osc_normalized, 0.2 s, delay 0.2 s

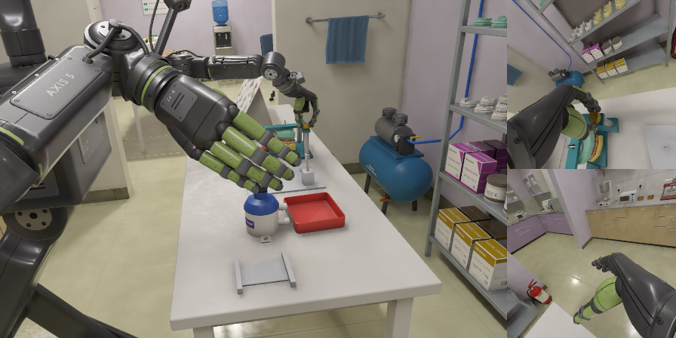R 418 -345 328, 73 18 -66, 24 -97 0, 96, tips 15 -12 123, 21 106 124, 4 106 125, -13 107 122, -28 104 102. L 650 367 122, 3 -1 -100, -91 -42 -2, 18, tips 7 -28 124, 29 -57 125, 12 -65 126, -9 -40 68, -21 -39 61. Base. Camera 355 -784 497, 9 91 -41, 99 -13 -6

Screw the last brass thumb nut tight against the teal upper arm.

[0.000, 0.003, 0.001, 0.000, 0.000, 0.000, -1.00, 0.000, 0.000, 0.000, 0.000, 0.000, 0.000, 0.000, 0.000, 0.000, 0.000, 0.000, 0.000, 0.000, 0.000, 0.000, 0.001, 0.002, -0.001, 0.000, 0.000, 0.000, 0.41, 0.060, 0.004, 0.000, -0.051, -0.036, 0.000, -0.055, 0.024, 0.000, 0.000, 0.000, 0.000, 0.000, 0.000, 0.000, 0.000, 0.000, 0.000]
